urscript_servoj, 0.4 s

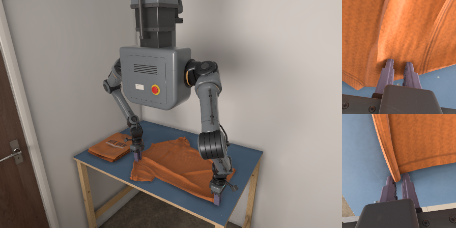R joints -58 25 1 108 -21 -47 -55, 41 -337 19, 0 0 -100, 100 1 0, 14. L joints 40 57 -122 107 -16 -41 28, 133 296 14, 0 0 -100, -100 -1 0, 20. Torso joints 635. Base. Camera -885 -671 892, 77 52 -37, 55 -83 -1
servoj([-1.0044, 0.4327, 0.0226, 1.8915, -0.3596, -0.8168, -0.9552]) # right
rq_move(217) # right
servoj([0.6949, 0.9911, -2.1218, 1.8628, -0.2826, -0.7139, 0.4967]) # left
rq_move(200) # left
set_torso([0.635])
set_base([0.000, 0.000, 0.0000])

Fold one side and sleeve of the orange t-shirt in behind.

servoj([-1.0054, 0.4327, 0.0234, 1.8930, -0.3601, -0.8178, -0.9543]) # right
rq_move(175) # right
servoj([0.6916, 0.9855, -2.1219, 1.8537, -0.2796, -0.7119, 0.4972]) # left
set_base([0.000, 0.000, -0.0003])
